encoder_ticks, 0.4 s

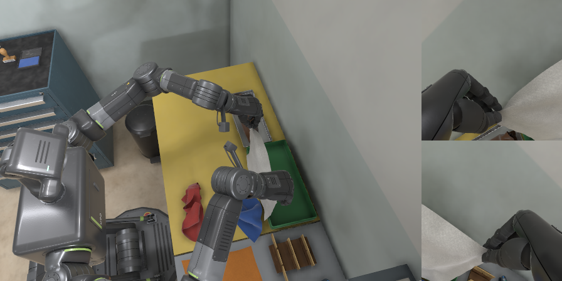R joints 117 30 -86 85 -113 79 -123, 633 -120 294, 17 0 -98, 98 -1 17, 0, tips 15 40 126, 21 53 126, 3 49 127, -12 47 122, -28 49 109. L joints 106 28 -72 85 58 -85 51, 638 118 285, 18 0 -98, -98 2 -18, 0, tips 15 -40 125, 22 -52 126, 4 -51 125, -12 -47 121, -27 -48 110. Torso joints 211. Base. Camera 431 -357 1037, 7 51 -86, 97 -23 -6
3378,2387,1069,3013,760,2944,648,0,15,40,126,21,53,126,3,49,127,-12,47,122,-28,49,109,3259,2372,1231,3012,2707,1083,2634,0,15,-40,125,22,-52,126,4,-51,125,-12,-47,121,-27,-48,110,211,0,0,2048

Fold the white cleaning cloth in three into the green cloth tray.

3358,2365,1061,2956,741,2906,626,0,16,63,119,20,42,122,4,42,124,-12,48,121,-28,49,109,3240,2355,1226,2961,2682,1129,2613,0,17,-58,119,21,-42,122,5,-47,123,-12,-47,121,-27,-48,110,211,0,0,2048
